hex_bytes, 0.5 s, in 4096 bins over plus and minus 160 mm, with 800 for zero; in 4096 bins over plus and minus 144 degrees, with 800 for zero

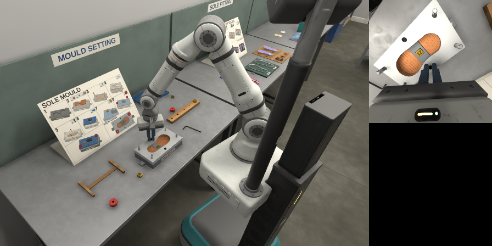R -107 825 862, 0 100 -1, -96 0 -29, 9. Base. Camera 885, 4 64 77, 100 -6 0

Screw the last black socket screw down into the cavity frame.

8097FD80F7FF804B7CFFF800800800
